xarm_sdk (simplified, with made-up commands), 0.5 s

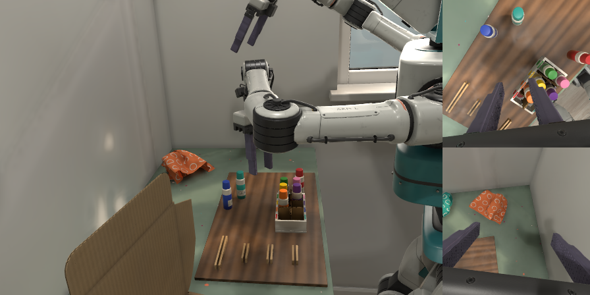R 642 -210 441, 50 0 -87, 0 -100 0, 128. L 466 119 164, -2 0 -100, -47 -88 1, 44. Base. Camera 94 1050 631, 43 -82 -37, -90 -44 -7
right.set_servo_cartesian([641.5, -209.9, 441.2, -179.9, -29.8, 0.0])
right.set_gripper_position(850)
left.set_servo_cartesian([466.0, 119.5, 164.3, 179.6, 1.0, -28.1])
left.set_gripper_position(295)
base.move(0.0, 0.0, 0.0)

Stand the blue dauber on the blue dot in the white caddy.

right.set_servo_cartesian([641.5, -210.3, 440.7, -179.9, -29.7, 0.0])
left.set_servo_cartesian([570.0, 111.8, 136.3, 179.8, 0.3, -28.1])
base.move(-0.3, 0.0, 0.0)
